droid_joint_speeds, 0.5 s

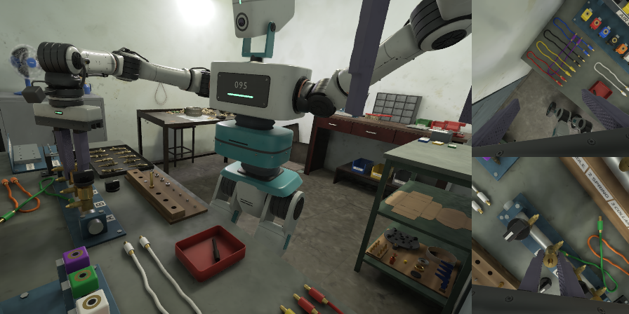R joints 99 19 -99 59 -80 90 -167, 590 -149 941, 0 0 -100, 44 -90 0, 27. L joints 145 49 -131 61 117 -110 40, 464 464 1175, 0 0 -100, 59 -81 0, 128. Torso joints 328. Base. Camera 811 461 1195, -78 -54 -32, -59 81 8

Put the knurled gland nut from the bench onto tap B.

[-0.01, 0.00, -0.02, 0.01, 0.00, -0.03, 0.22, 1.00, 0.00, 0.00, 0.00, 0.00, 0.00, 0.00, 0.00, 0.00, 0.000, 0.000, 0.000, 0.000]
